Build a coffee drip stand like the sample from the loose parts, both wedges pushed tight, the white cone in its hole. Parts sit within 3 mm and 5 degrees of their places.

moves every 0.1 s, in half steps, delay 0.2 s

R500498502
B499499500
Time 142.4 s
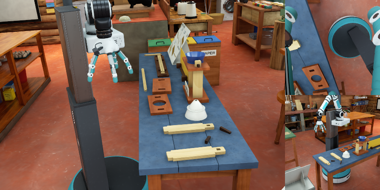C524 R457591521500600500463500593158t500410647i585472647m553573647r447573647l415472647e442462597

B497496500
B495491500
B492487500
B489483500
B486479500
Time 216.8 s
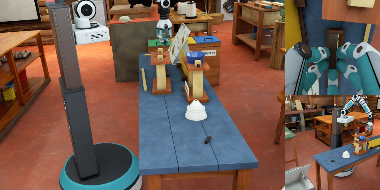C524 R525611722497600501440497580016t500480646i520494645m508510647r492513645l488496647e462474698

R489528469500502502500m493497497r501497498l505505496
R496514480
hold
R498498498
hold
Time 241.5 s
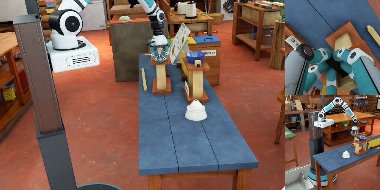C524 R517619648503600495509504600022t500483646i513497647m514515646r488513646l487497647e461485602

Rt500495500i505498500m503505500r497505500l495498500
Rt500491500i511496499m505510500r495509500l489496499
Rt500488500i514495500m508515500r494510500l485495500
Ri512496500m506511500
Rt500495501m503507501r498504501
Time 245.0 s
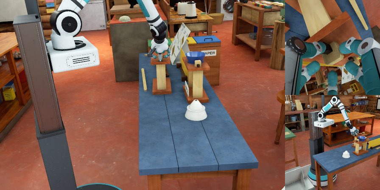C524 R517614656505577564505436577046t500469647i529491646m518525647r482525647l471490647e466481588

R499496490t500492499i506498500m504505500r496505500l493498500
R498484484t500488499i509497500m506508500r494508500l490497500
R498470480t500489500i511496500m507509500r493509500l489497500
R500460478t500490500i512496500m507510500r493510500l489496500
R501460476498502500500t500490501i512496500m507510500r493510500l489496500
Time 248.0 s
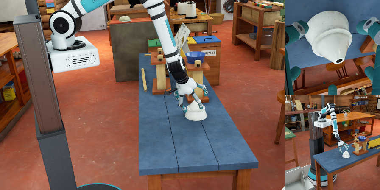C524 R551651569536587533565451558122t500431647i566478647m541556647r460556647l435479647e489502552

hold
hold
R496498500
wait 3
R505518506
R509538513
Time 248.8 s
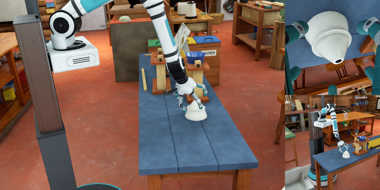C524 R551651569536587533565451558122t500431647i566478647m541556647r460556647l435479647e489502552

R512544515
R511538513498500500500
R509534511
R509530509
R504518504
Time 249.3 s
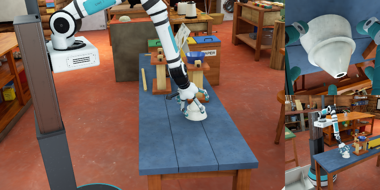C524 R554661573536588532565452559122t500431647i566478647m541556647r460556647l435479647e494512554

R500506500
hold
hold
Rt500503500i498501500m499499500r500499500l501500500
Rt500507500i495502500m497497500r502497500l504501500
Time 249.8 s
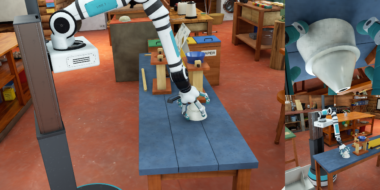C524 R555665574536588532565452559122t500431647i566479647m541556647r460556647l435479647e495515555

Rt500506500
Rt500503500i495502500m497497500r502497500l504501500
Ri495501500m498496500r502497500l504501500
Ri495501500m498496500r502497500l504501500
Rt500501500i495501500m498496500r502497500l504501500
Rt500503500i495502500m497496500r503497500l504502500
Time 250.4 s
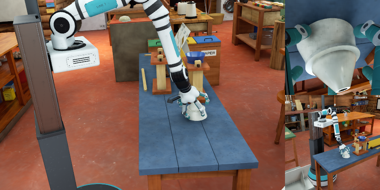C524 R555665574536588532565452559111t500437647i558481647m537551647r462552647l441481647e495515555

Ri495502500r503496500l504502500
Rt500503500i495502500m497496500l504502500
Rt500499500i495502500m497496500r503496500l505501500
Ri495502500m497496500r503496500l505501500
Ri495502500m497496500r503496500l505501500
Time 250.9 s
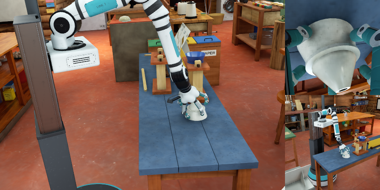C524 R555665573536588532565452559101t500438647i551484647m533545647r466547647l447483647e495515555

Ri495501500m497496500r503496500l505502500
Ri495501500m497496500r503496500l505502500
Ri500499500m497496500r503496500l505502500
Rm497496500r503496500l500500499
Rm497496500r503496500
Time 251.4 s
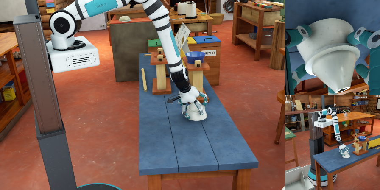C524 R555665574536588532565452559093t500437647i547485647m529540647r470542647l451484647e495515555

Rm497496500r503495500
Rm497496500r503495500
Rm499499500r503495500
Rt500504500i495502499m497496499r503496499l504501500
Rt500509499i488504497m492490496r507490496l512504498
Rt500515499i481507496m488484494r512484494l519506497
Rt500514499i481507496m488483494r512484494l519507496
Rm488484494r512484494
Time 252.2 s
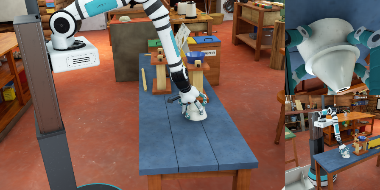C524 R555665574536588532565452559083t500440646i546484646m526535646r474536647l453484646e495515555

R498494500i482506495
R498472500
R498446500500498500500i482507495
R494430503494492503500
R489426507488484505500
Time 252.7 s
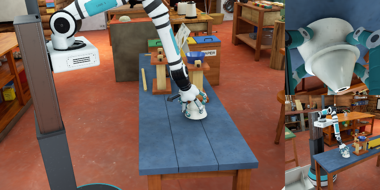C524 R555657574535588532565453560081t500441647i546484646m526535646r474535646l453484646e493510555

R485438510485480508500
R483456510481478508500i482508495l518508495
R481470510479476506500
R479476512479474506500
R477480512479474506500
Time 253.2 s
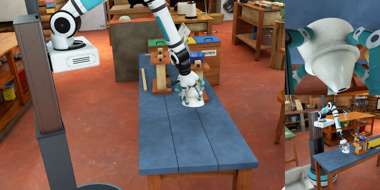C524 R551645576525594523555467577081t500441647i546484646m526535646r474535646l453484646e486497560

R477484512477474506500
R477486512477476506500
R479488512474476505500i482509495m487485494l518509495
R477490514474474505500
R477490514472474505500
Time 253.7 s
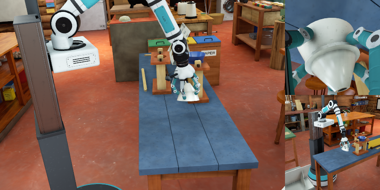C524 R545641579515599507535488593081t500441647i546484646m526535646r474535646l453484646e483492568

R477490514470476503500
R477492514470476501500
R476494517470478501500
R476496517470478499500
R476496517470478499500
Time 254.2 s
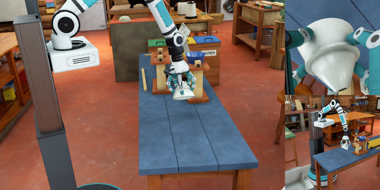C524 R539640583513598483513515598081t500441647i546484646m525535646r474536646l453484646e480491578

R476496517470478497500
R476498517469478495500
R478498516469480493500
R478500518469480493500t500511499i482510495r512485495l518510495
R476502517469478493500
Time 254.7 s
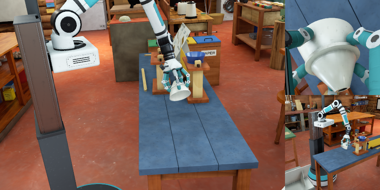C524 R533639587523588459494543590081t500441647i546484646m525535646r474536646l453484646e476494591

R476502517469478491500
R473502515471478491500m488486495
R473502515471478491500
R473504515471480491500
R475504515471480489500t500510499m487484494
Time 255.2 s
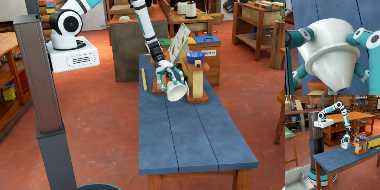C524 R527640592539571442481568571082t500442646i546485647m525536647r474536647l453485646e473500605

R475506513471478489500
R473508511473478489500
R473510511473478489500i483509495m488485495r512485495
R473514511471478489500
R473518511471478489500
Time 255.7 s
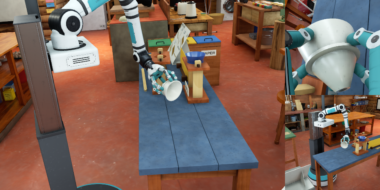C524 R521642596558549435477586545082t500442646i546486646m526536647r474537647l453485646e468512618

R473526509473478489500t500509499m487484494r512484494l518509494
R475536509477478488500
R481550506481482492500
R488558503487488495500
R494556499494494497500
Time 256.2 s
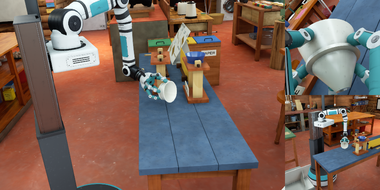C524 R515650600574528439480596519082t500443646i546486646m526536647r474537647l453486646e462532629

R498548498
R498530498
hold
hold
hold
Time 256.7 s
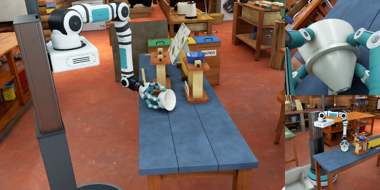C524 R515661600576525440481597515082t500443646i546486646m526536647r474537647l453486646e462544630

hold
R500498496
hold
R499498494
hold
R500498496
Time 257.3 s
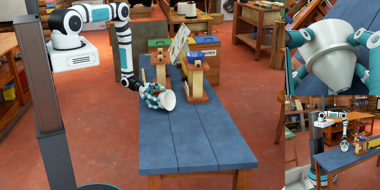C524 R515661599576525440480597515082t500443646i546486646m526536647r474537647l453486646e462544630

Rt500508499i483510494m487485494l517510494
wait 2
R498502498
R498508498500502498500
R498508498
R498506500498500498500
